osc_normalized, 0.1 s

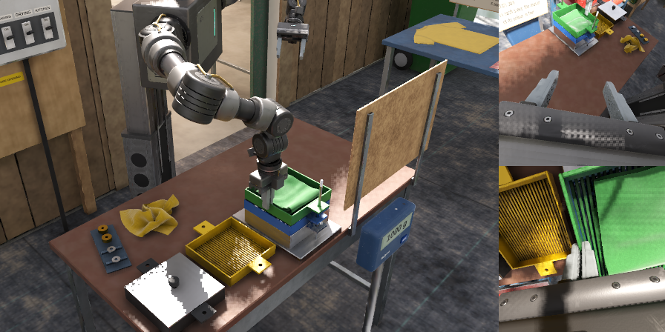R 426 -419 129, -1 1 -100, 52 85 0, 4. L 386 155 357, 5 -81 -58, -100 -7 0, 71. Base. Camera 637 -1599 1049, -18 81 -55, 97 22 1

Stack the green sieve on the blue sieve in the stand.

[0.001, 0.001, -0.009, 0.000, 0.000, 0.000, 1.00, 0.000, 0.000, 0.000, 0.000, 0.000, 0.000, -0.29, 0.000, 0.000, 0.000]
